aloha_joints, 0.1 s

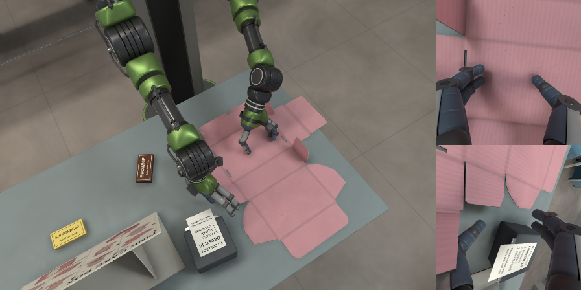R joints -2 35 44 -2 -85 -23, 708 -167 74, 49 25 -83, 75 35 55, 79, tips 0 -49 145, 12 48 147, -12 47 147. L joints -16 7 74 35 -55 89, 564 55 22, 34 7 -94, 9 -99 -5, 80, tips 0 50 145, 12 -48 146, -12 -48 147. Torso joints 728. Base. Camera 1001 -290 1004, -44 19 -87, 47 88 -4
[-0.272, 0.127, 1.291, 0.618, -0.960, 1.557, 0.64, 0.000, 0.050, 0.145, 0.012, -0.048, 0.146, -0.012, -0.048, 0.147, -0.039, 0.603, 0.768, -0.030, -1.478, -0.406, 0.63, 0.000, -0.049, 0.145, 0.012, 0.048, 0.147, -0.012, 0.047, 0.147, 0.728, 0.000, 0.000, 0.000]

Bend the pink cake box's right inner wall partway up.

[-0.270, 0.136, 1.241, 0.638, -0.935, 1.523, 0.67, 0.000, 0.055, 0.145, 0.012, -0.047, 0.147, -0.012, -0.045, 0.147, -0.053, 0.579, 0.718, -0.015, -1.332, -0.410, 0.63, 0.000, -0.049, 0.145, 0.012, 0.048, 0.147, -0.012, 0.048, 0.147, 0.727, 0.000, 0.000, 0.000]
